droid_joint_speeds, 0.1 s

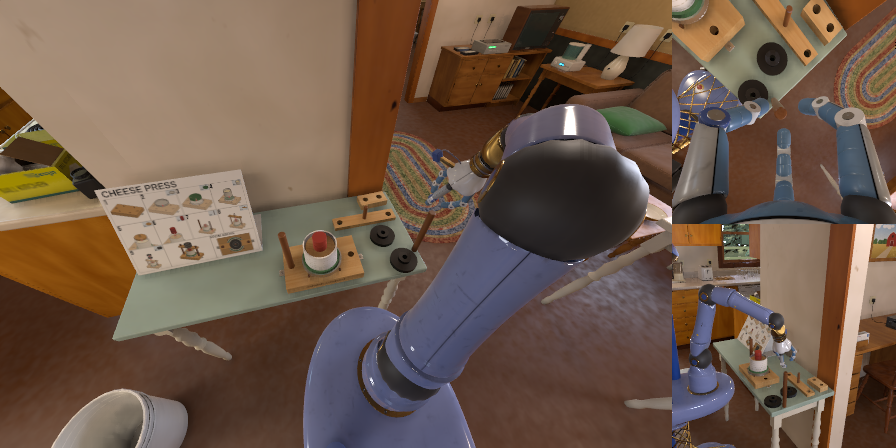R joints 43 7 0 104 24 64 14, 428 -220 269, 33 20 -92, 39 -92 -6, 40, tips 0 -28 147, 24 14 147, -24 14 146. Torso joints 457. Base. Camera 15 139 716, 63 -10 -77, -16 -99 0

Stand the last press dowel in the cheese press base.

[-0.24, -0.17, 0.03, 0.19, -0.56, -0.41, 0.96, 0.72, 0.000, 0.000, 0.000, 0.000, 0.000, 0.000, 0.000, 0.000, 0.000, 0.000, 0.000, 0.000, 0.00]
